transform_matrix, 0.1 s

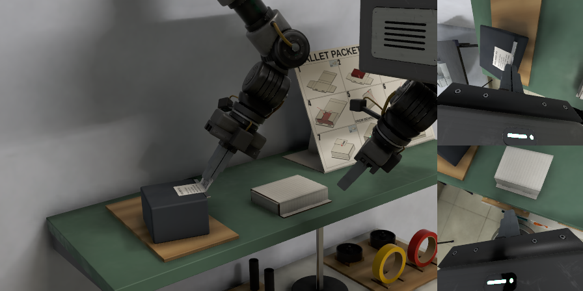R 277 50 79, 52 33 -79, 53 -85 0, 0. L 427 270 107, 17 57 -81, -23 -77 -59, 0. Camera -484 818 505, 81 -51 -30, -55 -84 -5
right matrix: 0.669 0.526 0.525 0.277 0.413 -0.850 0.326 0.050 0.618 -0.001 -0.786 0.079; gripper: 0.000
left matrix: 0.959 -0.226 0.170 0.427 -0.283 -0.773 0.568 0.270 0.003 -0.593 -0.806 0.107; gripper: 0.000

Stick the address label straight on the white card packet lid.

right matrix: 0.670 0.526 0.524 0.278 0.414 -0.850 0.325 0.051 0.617 -0.001 -0.787 0.079
left matrix: 0.959 -0.229 0.167 0.428 -0.284 -0.775 0.565 0.273 0.000 -0.589 -0.808 0.101
